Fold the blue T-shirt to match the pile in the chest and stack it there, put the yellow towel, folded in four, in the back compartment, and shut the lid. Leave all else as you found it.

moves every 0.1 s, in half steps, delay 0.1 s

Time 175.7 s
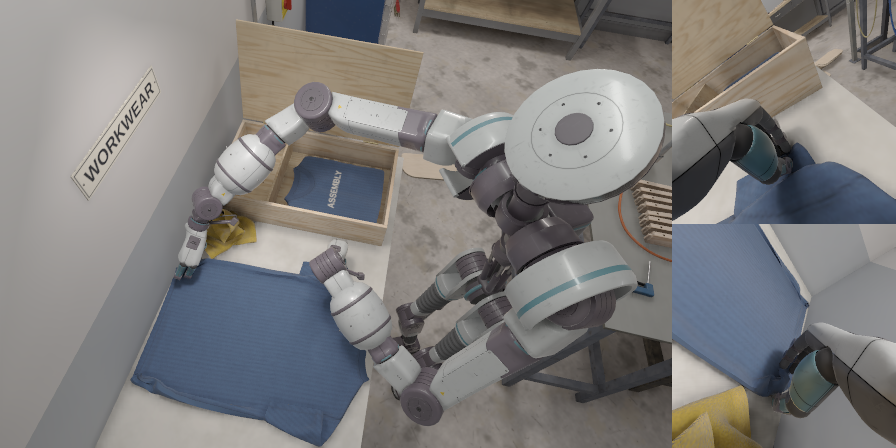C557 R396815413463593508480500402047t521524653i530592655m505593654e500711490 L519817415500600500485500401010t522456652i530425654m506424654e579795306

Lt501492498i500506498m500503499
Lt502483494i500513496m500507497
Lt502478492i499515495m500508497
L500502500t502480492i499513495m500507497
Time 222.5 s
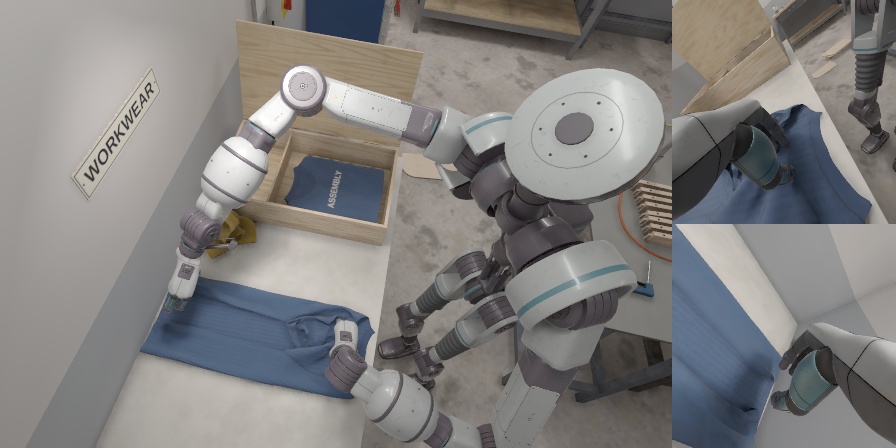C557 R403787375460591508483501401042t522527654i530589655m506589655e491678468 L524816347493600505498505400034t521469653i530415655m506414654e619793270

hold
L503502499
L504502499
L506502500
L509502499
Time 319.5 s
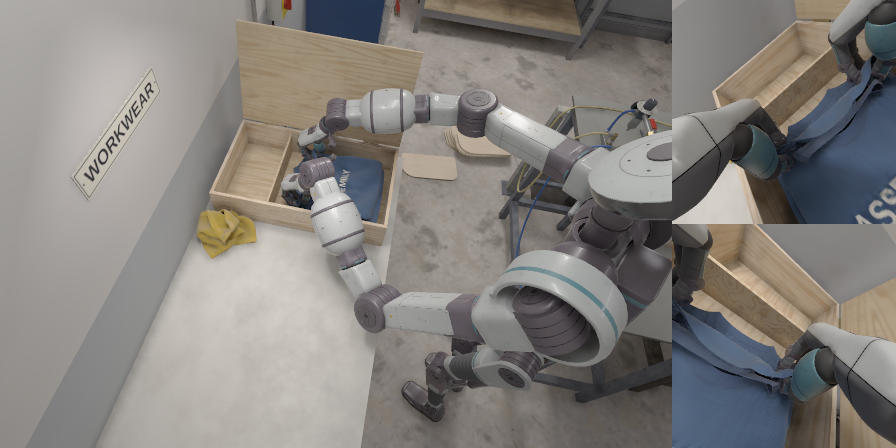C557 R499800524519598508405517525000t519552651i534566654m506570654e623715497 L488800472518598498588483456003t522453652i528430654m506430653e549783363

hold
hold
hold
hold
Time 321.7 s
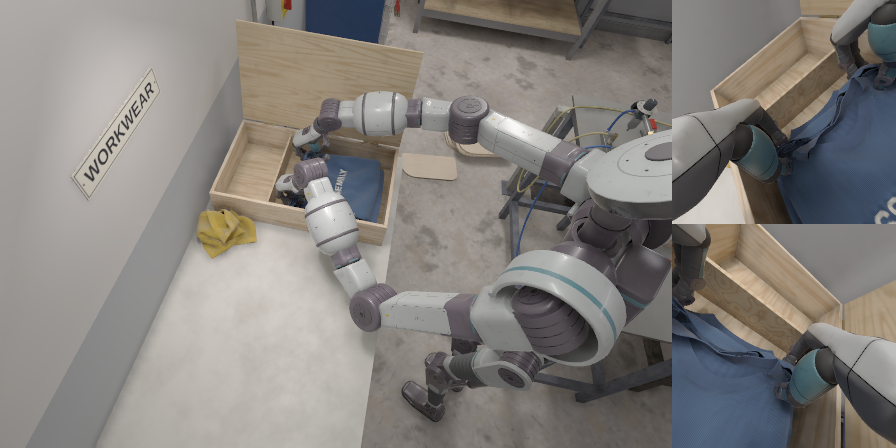C557 R495802526520598507405518525011t522542653i530574655m506573654e616718492 L484802473519598499589482457013t522459653i530426655m506426654e545781363

R497500501t500498500i500502500m500503500 L496500501t499503500i500498500m499498500
R496500501499500502500t500499500m500501500 L496500501501500503500
R494500500501500503500t500497500i500503500m500503500 L497500501t499503500i500498500m500498500
R497502501501500503500t500499500i500501500m500501500 L497500501501500503500m500498500
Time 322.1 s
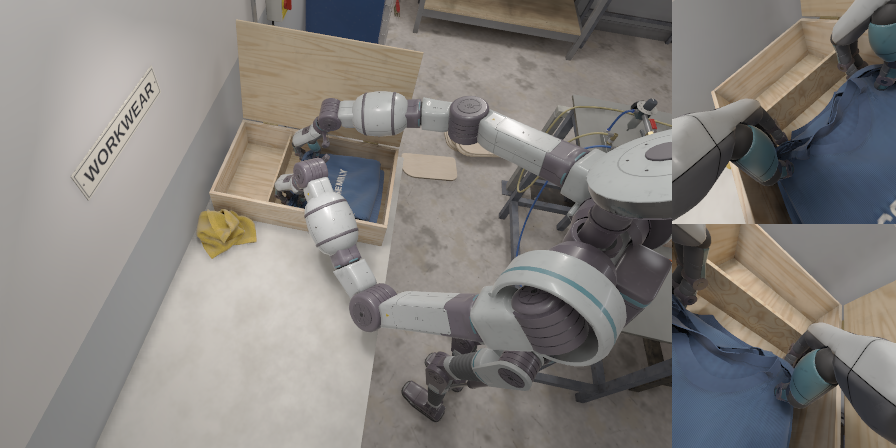C557 R494802526519598507405517525015t521540653i530576655m506576654e616718491 L483802473518598499589484457018t521462653i530423655m506423654e545781363

R496500501t500497500i500503500m500503500 L496498501t500503500i500498500m500497500
R496500501499500502500t500499500i500501500m500501500 L496500501m500498500
R494500500t500496500i500504500m500504500 L496502501501500503500t500503500i500497500m500497500
R497502503501500503500t500499500i500501500m500501500 L496502501i500498500m500499500
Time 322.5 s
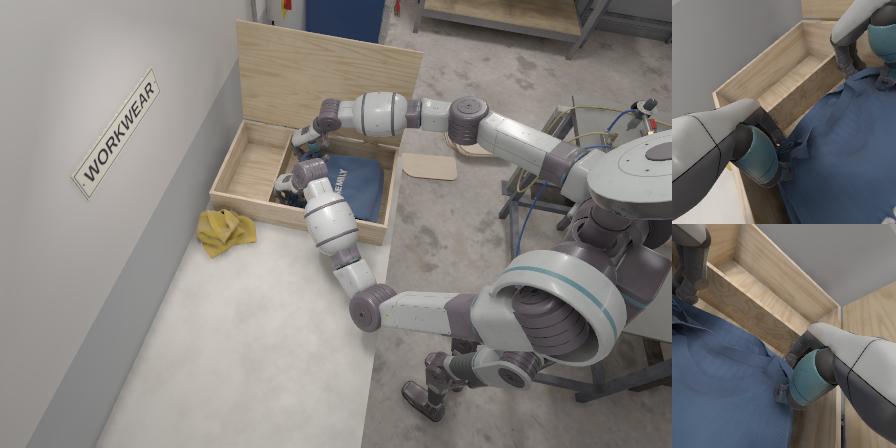C557 R493802526518598507404516525021t521538653i530578655m506579654e616718491 L482802474517599500589485457024t521465653i530421655m506420654e545781363

R497500501t500496500i500504500m500504500 L496500501t500503500i500497500m500497500
R496500501501500503500 L494498500501500503500
R493498502 L493498502
R493502502501500504500 L494502500501500503500t500501500i500499500
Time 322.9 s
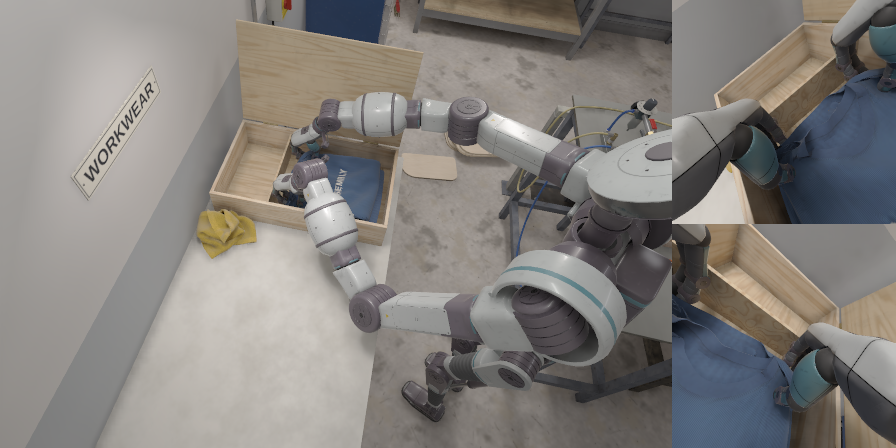C557 R492802527517598508404514525028t521534653i530582655m505582654e615719491 L481802474515599501589487457030t521468653i530418655m506418654e545780362

R491500501501500504500 L491500501502500505500
R491500501501500504500 L491500501502500505500
R491498501502500505500 L489498502502500505500t500499499m500498500
R490500503502500505500t501499500i500501500m500501500 L487496502i500499500m500496501
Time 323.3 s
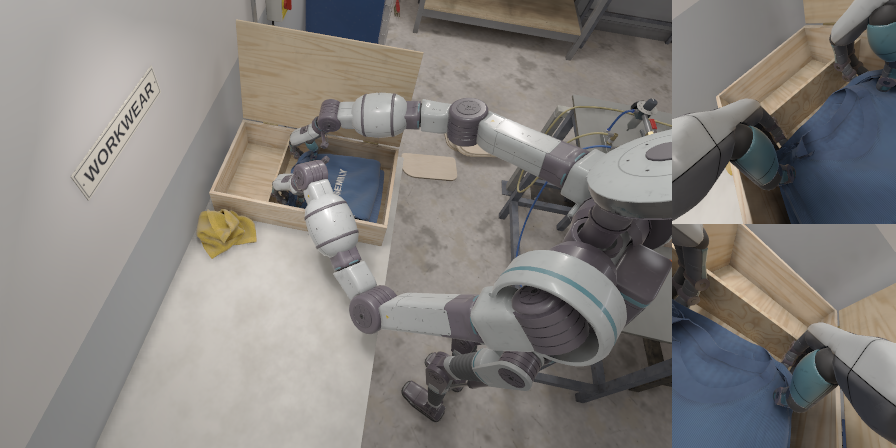C557 R490801527513599509404510525029t521534653i530582655m505583654e616719491 L480802474512599502590490457029t521469653i530418655m506422654e545781362

R490500503501500504500 L485496501502500505500m500494501
R489498501501500504500t500499500 L483494500m500492501
R489494501501500504500 L483494500501500503500t500499501m500491501
R490490503502500505500 L485490501503500503500m499491501
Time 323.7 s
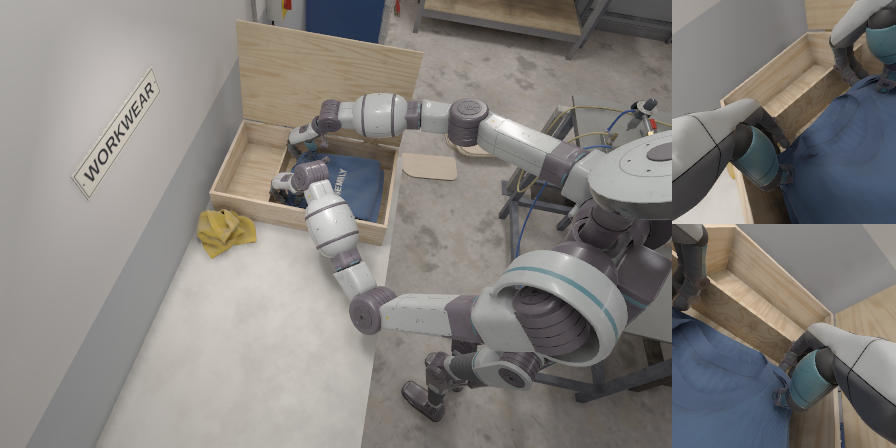C557 R488800527509599510403507525030t521533653i530583655m505583654e616719491 L478800475508600504590494457029t521468653i530417655m506421653e545781361

R490484505502500507500 L482484502502500505500m499490502
R490482503502500507500t500499500i500501500m500501500 L483482500502500505500t500501500i500499500m499489502
R489480501 L485480501t500501500
R491478501501500504500 L487478500501498503500m499489502
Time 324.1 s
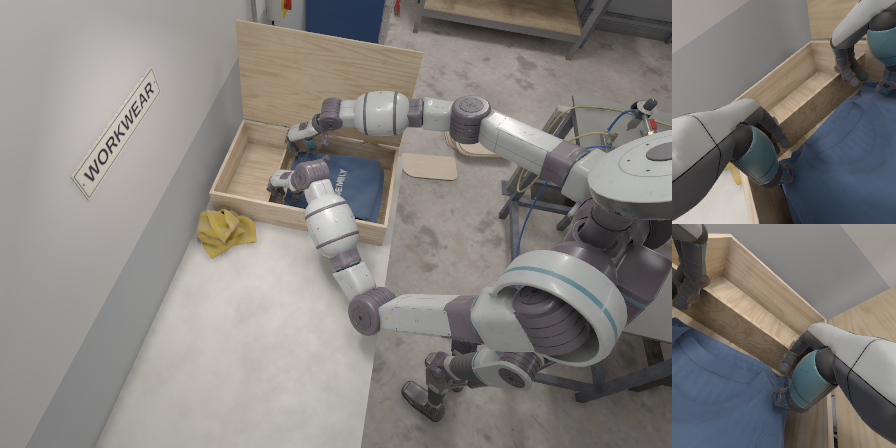C557 R486796528505599511403502525031t521532653i530584655m505584654e617718492 L476796475504600506590499457031t521468653i530416655m506418654e544780360

R494476500 L487476500501498503500m499489502
R497474501e504480508 L492474499
R497472501 L496472501m500496501
R499470502 L499468502m501506500
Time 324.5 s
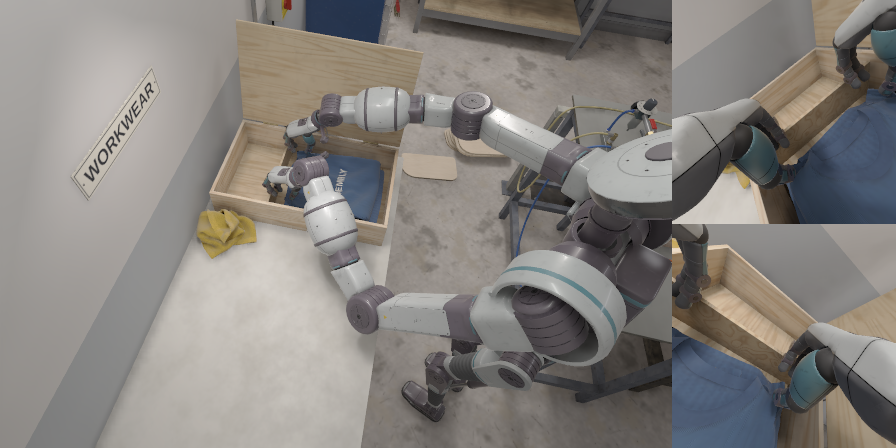C557 R485791528504599511403501525032t521532653i530584655m505584654e618715494 L474791475503600507591500458036t521468653i530416655m505407656e543779361

R500470500 L500470500m501508499
R500470500 L500470500
R500480500 L500480500m500503499
hold
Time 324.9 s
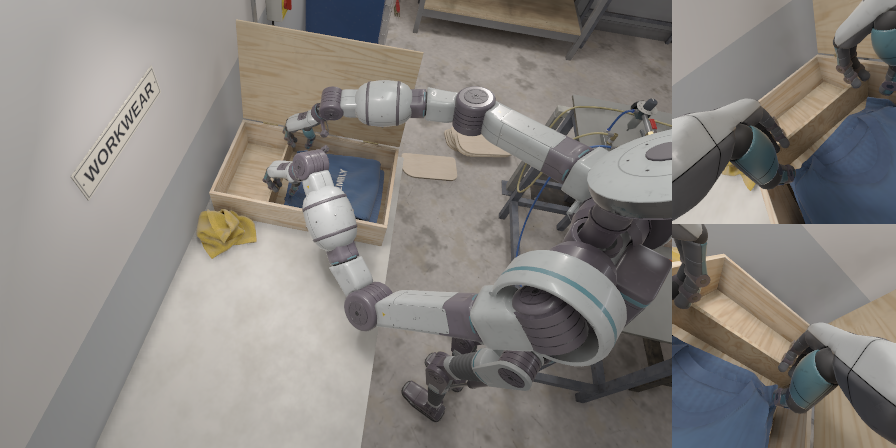C557 R485785528504599511403501525032t521532653i530584655m505584654e619711495 L474785475503600507591500457033t521469653i530416655m506415655e541777363

hold
hold
hold
R500500500
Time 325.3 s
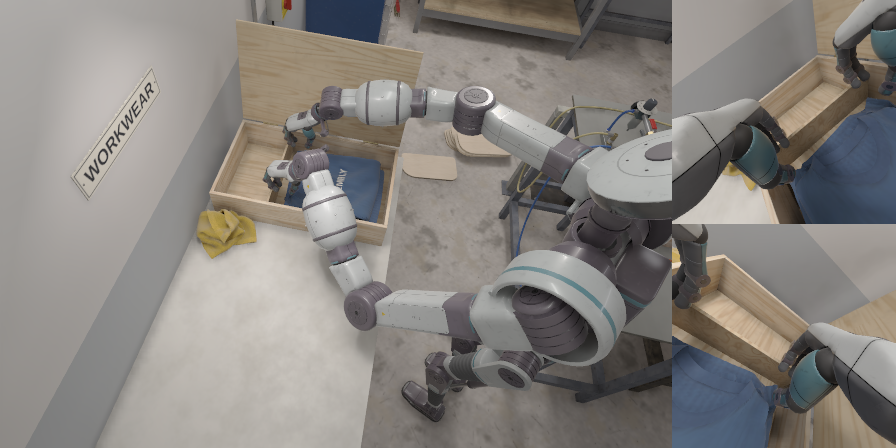C557 R485785528504599511403501525032t521532653i530584655m505584654e619711495 L474785475503600507591500457033t521469654i530416655m506415655e541777363

L503500499
hold
L500498500
hold
hold
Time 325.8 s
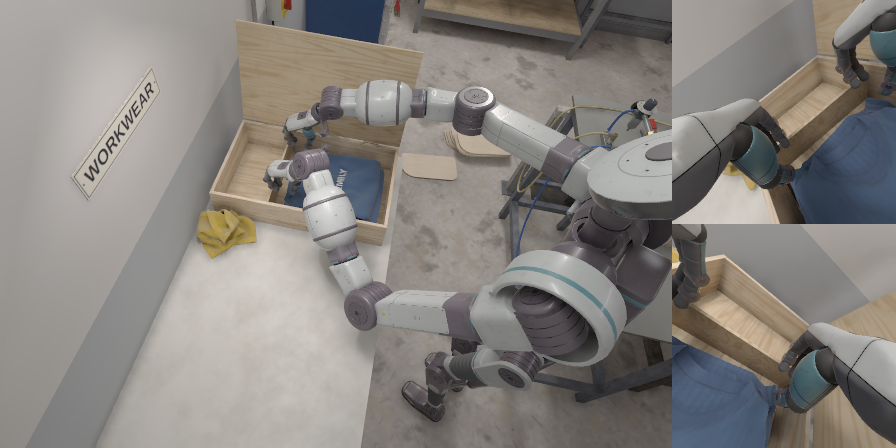C557 R485785528504599511403501525032t521532653i530584655m505584654e619712495 L475785475503600507591500457033t521469654i530416655m506415655e541777363

R510478497501502504500 L506478496501502503500t500501500i500499500m500499500
R517454493500504506500t500499500i500501500m500501500 L511456491500502506500
R523438493498504506500e541462535 L514442490499500508500i500498500m500498500
R525444490498504506500e538464530 L516446491500500506500i500499500m500499500
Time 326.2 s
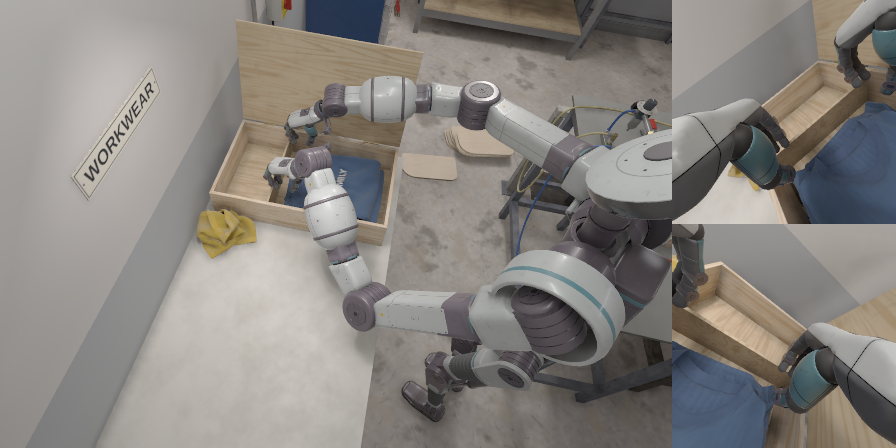C557 R488777527500599511404497527033t521531653i530585655m505585654e625707500 L476777473499600507590504457034t521469654i530415655m506414655e540776362

R527452490498504506500e543472530 L517452489498500506500t500502500i500498500m500498500
R529450491498504506500t500499500i500501500m500501500e545474530 L517450489498500506500t500501500i500499500m500499500
R536454489499506504500e549474530 L521454488500500506500t500502500i500498500m500499500
R544462488499506504500t500499500e553476531 L527462484500500506500i500499500
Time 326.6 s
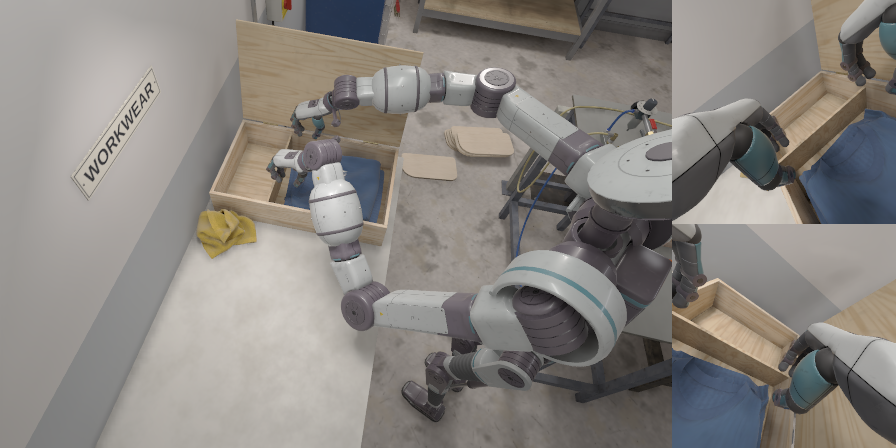C557 R494767524497599511405494531035t521531653i530586655m505586654e635701507 L480767471495600507590508457037t521471654i530413655m506413655e539775362

R551464486499504504500t500498500i500501500m500501500 L532464481501500504500i500499500m500499500
R555462487499504504500 L533462480501500504500e494500487
R555464487499506504500i500501500m500502500 L534466480501500504500t501501500i500499500m500499500
R553468487501506504500 L534468480501500504500
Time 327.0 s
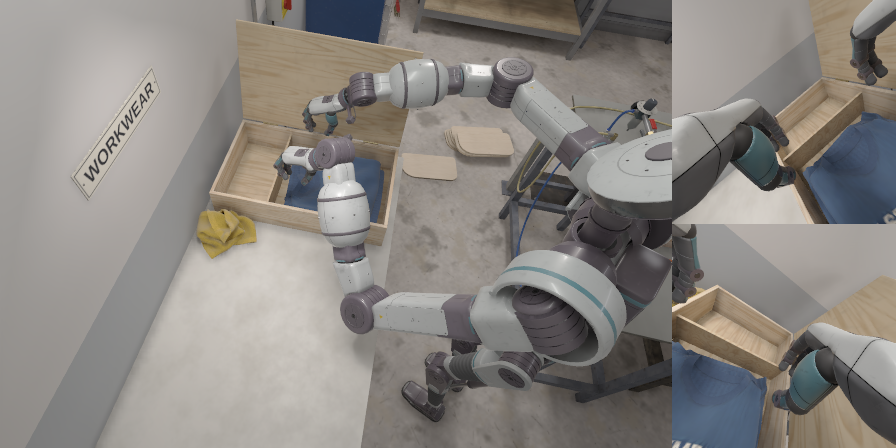C557 R505759522493599511407490534037t521529653i530587655m505587654e648697513 L487759466490599508590512457039t521472653i530412655m506412655e538776359

R554470485501504504500t500498500i500502500 L534470480499500504500t500502500i500499500m500499500
R556466486499504504500t500499500i500501500 L534468482499500504500t500501500
R555466487499504504500t500498500i500502500m500501500e558480516 L534466482501500504500t500501500i500499500m500499500
R555468487499506504500e556478515 L534466480500500506500
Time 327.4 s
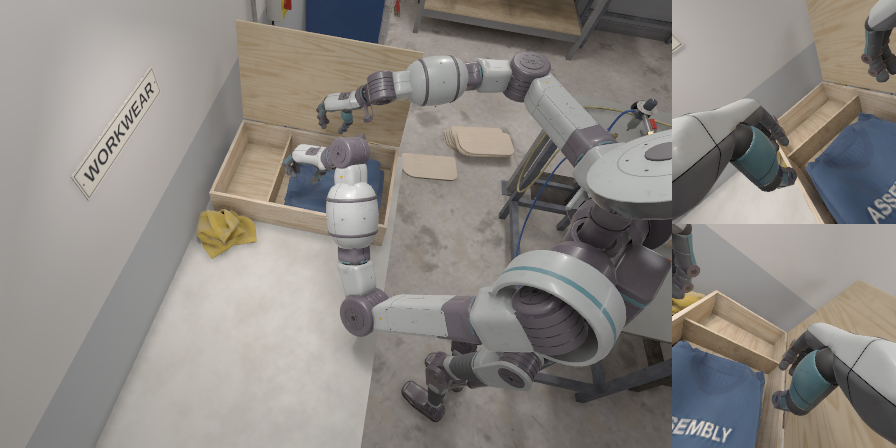C557 R517752518490599512408486537040t521528653i530588655m505588654e661694518 L494752462487599508589516457042t521473653i530411655m506411655e538776358

R556468486499506504500t501498500m500502500 L535468478500500506500t500501500i500499500m500499500
R556470486499504502500 L535470478
R555464487501504504500t500498500i500501500m500502500 L532466481501500504500t500501500i500499500m500499500
R551466488501504504500 L529466483501500504500t500501500
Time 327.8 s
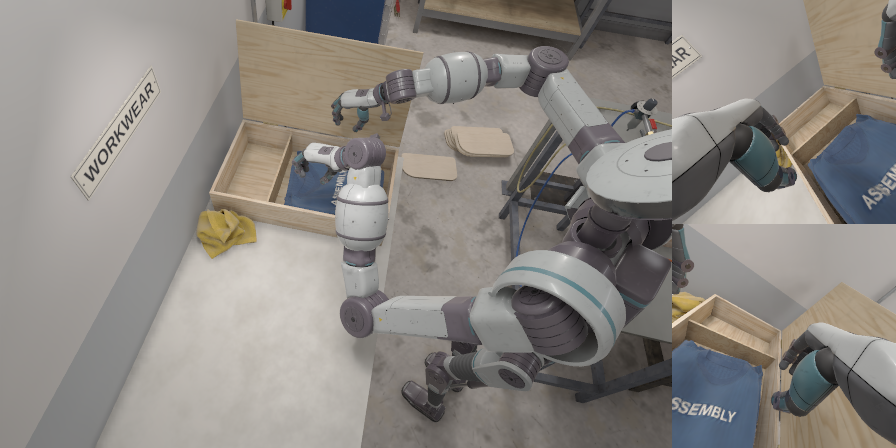C557 R529745515486598512410483541043t521526653i530589655m505590655e673691520 L501745458482598509588520458043t521474653i530410655m506410655e538776357

R533484490t500499500 L521482488
hold
R497500501
hold
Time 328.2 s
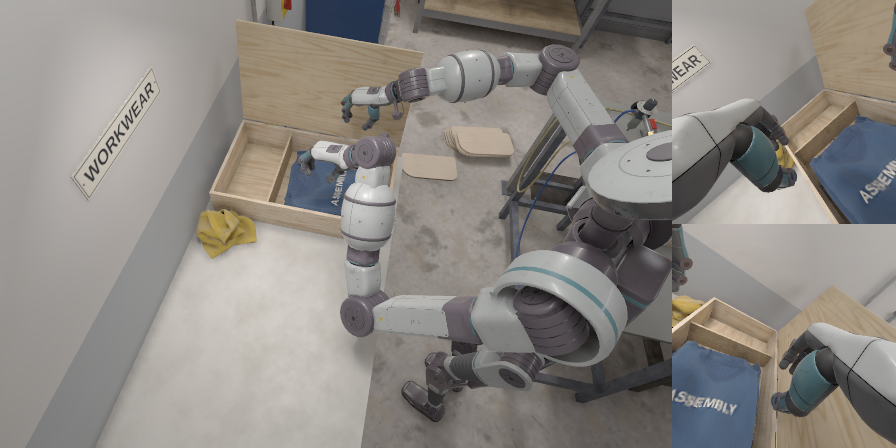C557 R533743514486598512411482542045t521525653i530590655m505591655e677691521 L504742456482598509588521458044t521474653i530409655m506410655e538776358

hold
hold
R503498499
R504498499 L502498501
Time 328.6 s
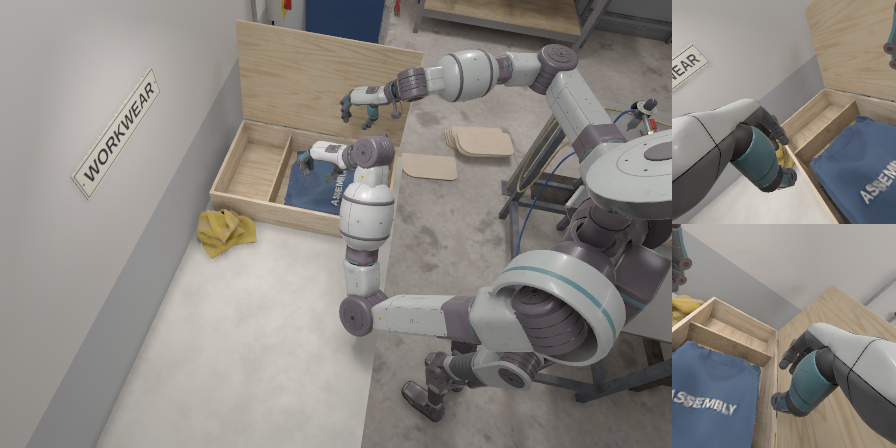C557 R533742514486598512411482542045t521525653i530590655m505591655e677691521 L504742456482598509588520458044t521474653i530409655m506410655e538776358

hold
R500500500
hold
R500500500500502500500
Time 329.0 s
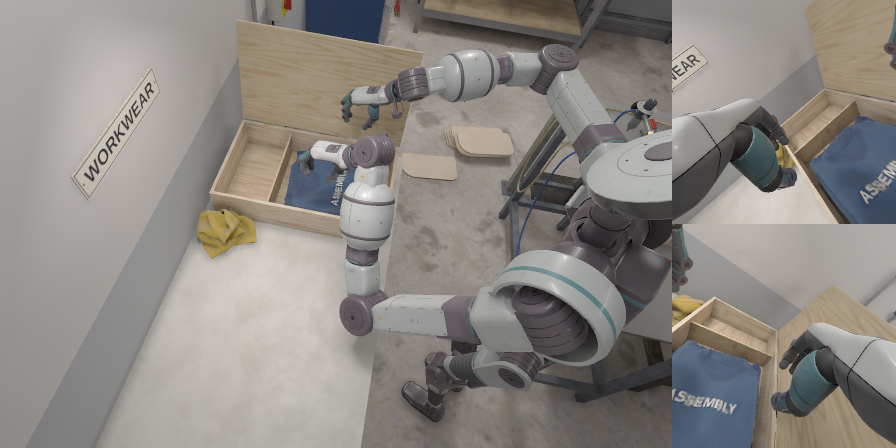C557 R533742514486598512411482542045t521525653i530590655m505591655e678691521 L504742456482598509588520458044t521474653i530409655m506410655e538776358

L491502495499498502500
L469510485499492502500
L449518476500488500500
L440522473500488500500e490500469
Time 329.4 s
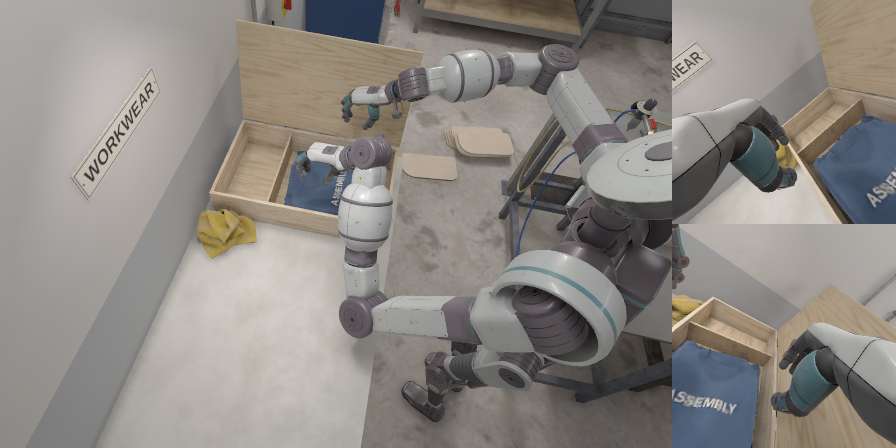C557 R534742514486598512411482542045t521525653i530590655m505591655e678691521 L498744454481598508590521462044t521474653i530409655m506410655e537776355

L440520473500488500500e490498469
L440520473502486501500e493498472
L442520473502486501500
L442520473499488502500
